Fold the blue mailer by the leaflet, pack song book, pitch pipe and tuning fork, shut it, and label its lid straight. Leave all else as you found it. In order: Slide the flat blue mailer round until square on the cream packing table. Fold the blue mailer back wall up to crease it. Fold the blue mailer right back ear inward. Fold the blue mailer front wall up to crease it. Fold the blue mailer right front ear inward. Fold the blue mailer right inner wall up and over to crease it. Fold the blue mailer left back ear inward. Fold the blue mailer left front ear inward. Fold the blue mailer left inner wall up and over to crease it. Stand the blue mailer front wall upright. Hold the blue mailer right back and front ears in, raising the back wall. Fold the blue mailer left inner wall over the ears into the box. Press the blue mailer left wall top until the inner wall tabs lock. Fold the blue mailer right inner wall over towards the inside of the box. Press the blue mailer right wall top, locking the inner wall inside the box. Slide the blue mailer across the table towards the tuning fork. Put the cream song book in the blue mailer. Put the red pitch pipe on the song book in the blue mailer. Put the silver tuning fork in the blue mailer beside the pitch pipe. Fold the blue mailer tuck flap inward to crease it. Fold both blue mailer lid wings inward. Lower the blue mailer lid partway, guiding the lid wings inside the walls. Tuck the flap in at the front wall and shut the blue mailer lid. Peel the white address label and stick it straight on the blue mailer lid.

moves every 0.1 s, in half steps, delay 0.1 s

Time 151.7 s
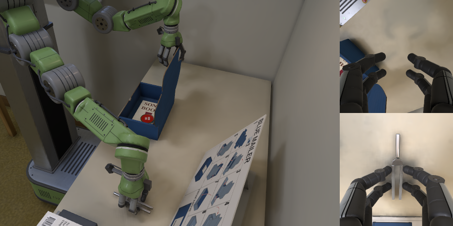C542 R489698363500600500538500592020t518484647i518520647m482519646r482482646e433627416 L516669521508600498578495562040t518528646i518472646m482472646r482528647e442633543

R499448502t500505498i500494498m500496498r500504498
R499410502t500512496i500484495m500486494r500513494
R494388510500498500500t500517493i500477491m500478490r500520490
R482396537500482500500t500498502i500502502m500502502r500498502
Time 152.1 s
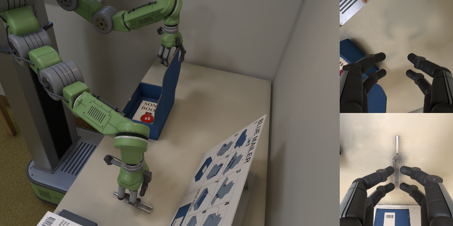C542 R489686363500600500538500592003t518492644i518511644m482510643r482491643e433624416 L516669521508600498578495562040t518528646i518472646m482472646r482528647e442633543

R470422569500462500500t500498503i500504504m500504504r500496504
R458458599500446502500t500499503i500503504m500503504r500497504
R452482617500436502500t500503501i500498502m500498502r500502502
R448494624502432501500t500504500i500496500m500496500r500504500
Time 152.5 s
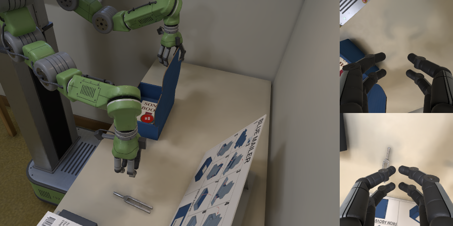C542 R483672378501600499511501599003t518492647i518512647m482511646r482490646e426623426 L516669521508600498578495562040t518528646i518472646m482472646r482528647e442633543

R450496625502434501500i500494500m500495500r500505500e436528573 Le502498500
R465498626503440503500i500494500m500495500r500504500
R482500630503448503500t500506497i500490496m500491496r500509496
R505502631502458501500t500509496i500488494m500489494r500511494
